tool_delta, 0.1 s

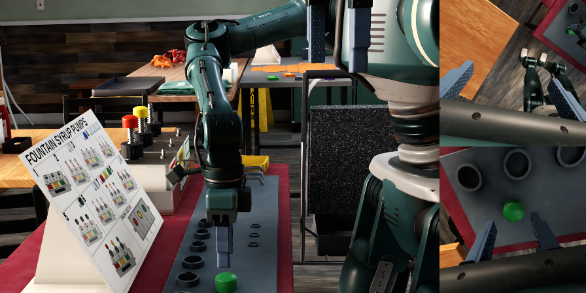R -4 434 1067, 0 100 -1, 9 1 100, 51. L 141 89 843, 0 100 0, -26 0 96, 110. Base. Camera 499, -1 23 97, 100 3 0

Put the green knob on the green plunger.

R500501516499500500500 L500500500 B500500500
